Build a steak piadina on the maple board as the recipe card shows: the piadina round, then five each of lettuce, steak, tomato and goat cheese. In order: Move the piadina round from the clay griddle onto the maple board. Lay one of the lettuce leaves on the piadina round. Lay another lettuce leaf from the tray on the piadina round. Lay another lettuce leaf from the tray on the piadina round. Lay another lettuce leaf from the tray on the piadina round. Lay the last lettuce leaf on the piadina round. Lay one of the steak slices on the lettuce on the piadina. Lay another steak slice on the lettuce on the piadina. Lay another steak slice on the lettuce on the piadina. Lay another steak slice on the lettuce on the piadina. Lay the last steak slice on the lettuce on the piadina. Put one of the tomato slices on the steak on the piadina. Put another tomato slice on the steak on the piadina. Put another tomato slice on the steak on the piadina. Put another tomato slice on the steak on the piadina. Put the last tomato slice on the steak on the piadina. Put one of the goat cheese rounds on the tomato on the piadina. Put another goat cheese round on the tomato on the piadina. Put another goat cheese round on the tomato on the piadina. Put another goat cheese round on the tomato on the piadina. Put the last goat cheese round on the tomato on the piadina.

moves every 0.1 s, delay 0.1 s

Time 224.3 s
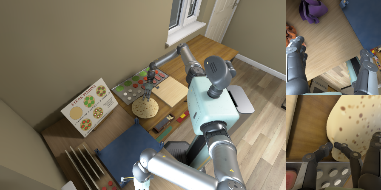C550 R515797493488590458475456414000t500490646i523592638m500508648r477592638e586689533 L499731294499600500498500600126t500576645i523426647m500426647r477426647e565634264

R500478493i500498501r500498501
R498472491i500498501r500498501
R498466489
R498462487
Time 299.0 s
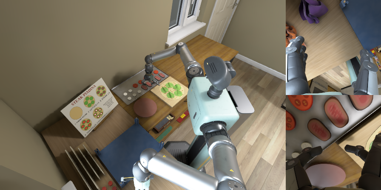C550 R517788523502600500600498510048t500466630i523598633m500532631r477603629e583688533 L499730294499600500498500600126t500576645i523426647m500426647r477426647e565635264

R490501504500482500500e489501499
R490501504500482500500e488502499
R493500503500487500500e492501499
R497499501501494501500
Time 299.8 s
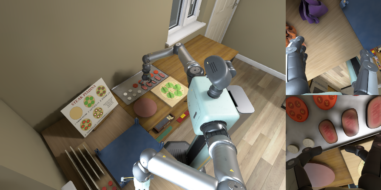C550 R512788525502600501590498543048t500466630i523598633m500532631r477603629e578689532 L499730294499600500498500600126t500576645i523426647m500426647r477426647e565634264

R492502503500486500500
R491509503500484500500
R492516503500486500500
R496521502500492500500
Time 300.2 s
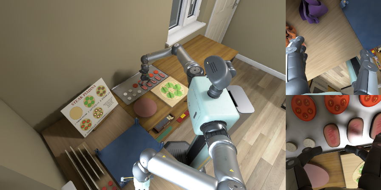C550 R508792527502600501580498560048t500466630i523598633m500532631r477603629e574690532 L499731294499600500498500600126t500576645i523426647m500426647r477426647e565634264

R499521500
R501513499
hold
hold
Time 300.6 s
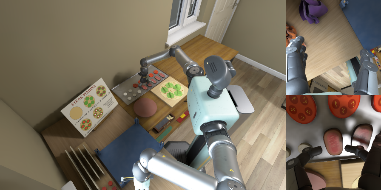C550 R507799527502600501577498563048t500466630i523598633m500532631r477603629e571693531 L499730294499600500498500600126t500576645i523426647m500426647r477426647e565634264

hold
R501506500
R501512501501501500500
R501513500
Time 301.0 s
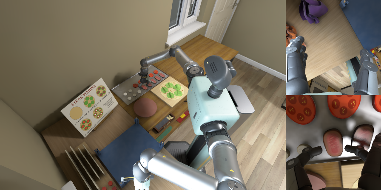C550 R507801528502600501578498563048t500466630i523598633m500532631r477603629e571693531 L499730294499600500498500600126t500576645i523426647m500426647r477426647e565634264

R501509499
R502504500
R502502500i500503497
Rt500499501
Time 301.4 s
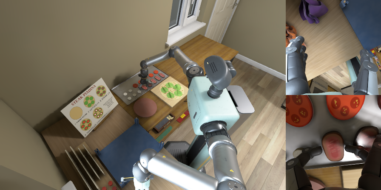C550 R507804528501600502578498563048t500466629i523599632m500532631r477603629e569694530 L499731294499600500498500600126t500576645i523426647m500426647r477426647e565634264

Ri500504496
Rt500501500i500505495m500498500
Rt500504500i500504496m500495500
Rt500508500m500491500
R502502500t500511500i500503497m500489499
Rm500492499
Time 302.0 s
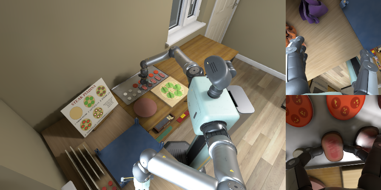C550 R507804528501600502578498563041t500470629i523599632m500528631r477603629e569694530 L499731294499600500498500600126t500576645i523426647m500426647r477426647e565634264

Rt500503499i500502498m500496498r500498502
Ri500499500m500496498r500496504
Ri500499501r500495505
Ri500498502r500494505
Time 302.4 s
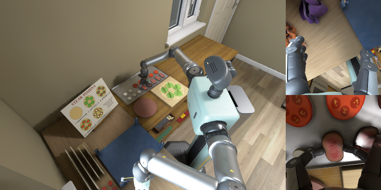C550 R507804528502600502578498563038t500472628i523598633m500528631r477601631e569694530 L499731294499600500498500600126t500576645i523426647m500426647r477426647e565634264

Rr500496503
Ri500498502
Rr500496503
Rr500495504
R501500500
R501499500r500496503
R501498499r500497502
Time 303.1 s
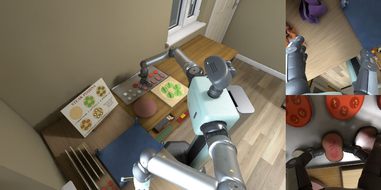C550 R507804528502600502578497563038t500471628i523597634m500527630r477596635e569694530 L499731294499600500498500600126t500576645i523426647m500426647r477426647e565634264

R501496499
R501493500r500497502
R501491500i500499501r500497502
R501486499r500497502
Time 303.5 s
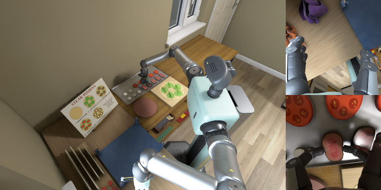C550 R507802528502600502578497563038t500471629i523596635m500528630r477593637e570694530 L499730294499600500498500600126t500576645i523426647m500426647r477426647e565634264

R503481498r500497502
R509475497500502500500
R518472496500504499500
R532479494500507499500
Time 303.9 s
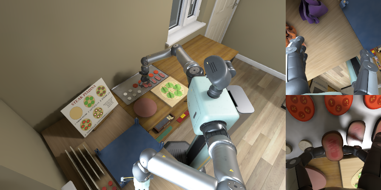C550 R510793527502600502579498561038t500471629i523596635m500528630r477590638e574691531 L499731294499600500498500600126t500576645i523426647m500426647r477426647e565634264

R543488491501510499500
R549494490501511499500
R550498489500511499500e535490502
R551500489500512498500e535492500
